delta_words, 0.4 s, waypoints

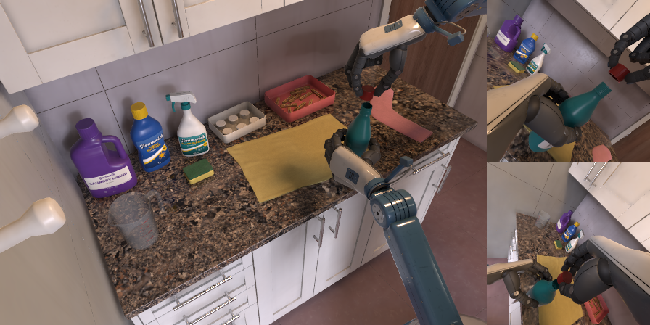R 290 569 834, -10 99 3, -97 -11 20, 25, tips 22 41 176, 34 88 178, 9 88 178, -14 61 79, -31 59 72. L 283 742 828, 35 18 92, 92 8 -37, 62, tips 22 -24 177, 30 -107 178, 5 -108 178, -18 -107 172, -39 -106 155. Camera 1861, -5 70 71, 100 7 0

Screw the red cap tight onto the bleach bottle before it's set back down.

R right 5 down 10 tipnear 4 tipright 1 close 15t501525492i497486495m500488495r500500500l501500500 L up 1 tipaway 0 close 14t503474496i500514498m500508498r500503499l500500500
